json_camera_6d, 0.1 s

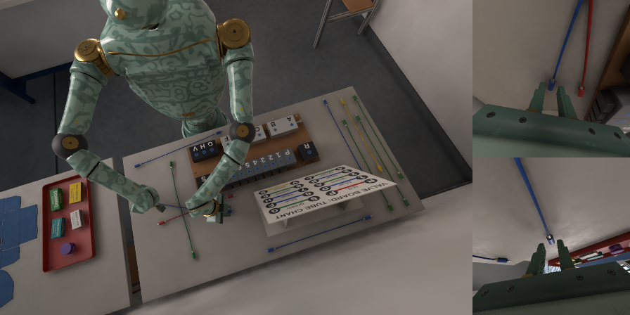R -435 183 979, -52 16 84, -20 93 -30, 24. L -37 225 938, 44 30 84, 4 -95 32, 24. Base. Camera 1801, -7 -33 -94
{"right": {"position": [-0.435, 0.183, 0.979], "rotation": [0.829, 0.323, 0.456, -0.198, 0.933, -0.300], "gripper": 0.024}, "left": {"position": [-0.037, 0.225, 0.938], "rotation": [-0.895, 0.105, 0.433, 0.043, -0.948, 0.317], "gripper": 0.024}, "base": [0.000, 0.000, 0.000]}

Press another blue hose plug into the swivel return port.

{"right": {"position": [-0.436, 0.183, 0.979], "rotation": [0.830, 0.323, 0.455, -0.198, 0.933, -0.300], "gripper": 0.024}, "left": {"position": [-0.036, 0.225, 0.938], "rotation": [-0.895, 0.105, 0.433, 0.042, -0.947, 0.318], "gripper": 0.024}, "base": [0.000, 0.000, 0.000]}
